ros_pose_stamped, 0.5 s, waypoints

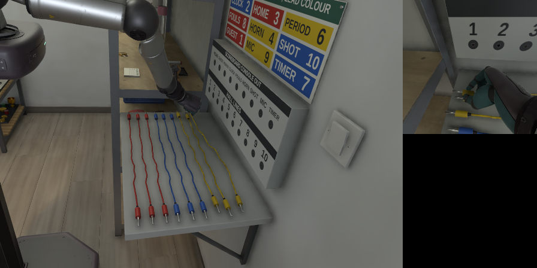R 661 303 48, 9 59 -81, 98 -19 -3, 2, tips 15 34 124, 16 57 125, 6 44 65, -9 40 58, -21 40 52. Base. Camera 350 -807 607, 28 81 -51, 96 -25 13
pose: {position: {x: 0.6611, y: 0.3031, z: 0.0481}, orientation: {x: -0.737, y: -0.599, z: -0.231, w: 0.209}}
gripper: {position: 0.0017}
thumb: {thumb_x: 0.0150, thumb_y: 0.0339, thumb_z: 0.1239}
index: {index_x: 0.0158, index_y: 0.0574, index_z: 0.1254}
middle: {middle_x: 0.0064, middle_y: 0.0438, middle_z: 0.0651}
ring: {ring_x: -0.0094, ring_y: 0.0404, ring_z: 0.0577}
little: {little_x: -0.0212, little_y: 0.0403, little_z: 0.0521}
base: {forward: 0.0000, left: 0.0000, turn_left: 0.000}

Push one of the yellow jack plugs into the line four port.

pose: {position: {x: 0.6103, y: 0.2850, z: 0.1142}, orientation: {x: -0.837, y: -0.426, z: -0.257, w: 0.228}}
gripper: {position: 0.0004}
thumb: {thumb_x: 0.0196, thumb_y: 0.0649, thumb_z: 0.1097}
index: {index_x: 0.0227, index_y: 0.0262, index_z: 0.1085}
middle: {middle_x: 0.0064, middle_y: 0.0448, middle_z: 0.0631}
ring: {ring_x: -0.0101, ring_y: 0.0427, ring_z: 0.0559}
little: {little_x: -0.0212, little_y: 0.0413, little_z: 0.0512}
base: {forward: -0.0001, left: 0.0000, turn_left: 0.000}
